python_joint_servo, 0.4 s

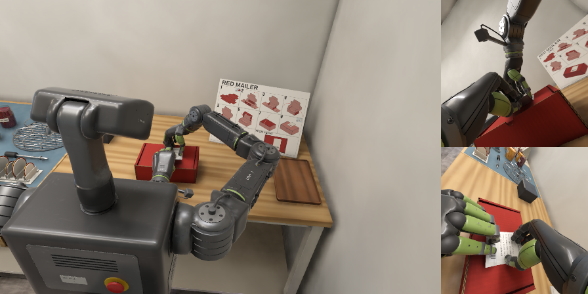R joints 86 28 -82 79 95 -59 -16, 561 -34 909, 0 1 -100, 43 90 1, 36, tips 16 21 125, 21 71 125, 4 71 125, -13 73 122, -27 75 109. L joints 29 6 -66 110 -60 -77 67, 496 -39 919, 87 3 -49, -49 -1 -87, 1, tips 16 -36 125, 21 -52 126, 4 -53 123, -12 -52 121, -28 -51 109. Torso joints 335. Base. Camera -355 -233 1587, 82 1 -57, 7 -100 7
right.servo_j([1.502, 0.487, -1.427, 1.383, 1.660, -1.031, -0.275])
right.gripper.move(0.036)
right.move_thumb(0.016, 0.021, 0.125)
right.move_index(0.021, 0.071, 0.125)
right.move_middle(0.004, 0.071, 0.125)
right.move_ring(-0.013, 0.073, 0.122)
right.move_little(-0.027, 0.075, 0.109)
left.servo_j([0.514, 0.105, -1.155, 1.926, -1.050, -1.342, 1.162])
left.gripper.move(0.001)
left.move_thumb(0.016, -0.036, 0.125)
left.move_index(0.021, -0.052, 0.126)
left.move_middle(0.004, -0.053, 0.123)
left.move_ring(-0.012, -0.052, 0.121)
left.move_little(-0.028, -0.051, 0.109)
torso.move(0.335)
base.move(0.000, 0.000, 0.000)

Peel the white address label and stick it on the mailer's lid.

right.servo_j([1.487, 0.490, -1.431, 1.383, 1.658, -1.020, -0.285])
right.gripper.move(0.033)
right.move_thumb(0.013, 0.024, 0.124)
right.move_middle(0.004, 0.073, 0.126)
right.move_little(-0.027, 0.074, 0.109)
left.servo_j([0.514, 0.105, -1.155, 1.926, -1.049, -1.342, 1.161])
left.gripper.move(0.041)
left.move_thumb(0.015, -0.014, 0.123)
left.move_index(0.020, -0.071, 0.126)
left.move_middle(0.004, -0.069, 0.124)
left.move_ring(-0.012, -0.070, 0.121)
left.move_little(-0.028, -0.072, 0.109)
